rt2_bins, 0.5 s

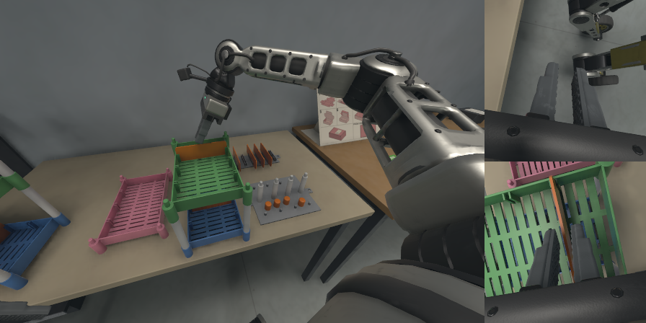R 522 -143 251, 13 45 -88, 96 -28 0, 14. L 298 190 155, -15 -55 -82, -96 27 0, 16. Base. Head -30 37. Camera 115 -43 470, 69 -40 -61, -50 -86 0

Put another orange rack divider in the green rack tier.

0 134 56 133 131 126 66 209 128 128 128 128 128 128 219 128 128 128 128 128
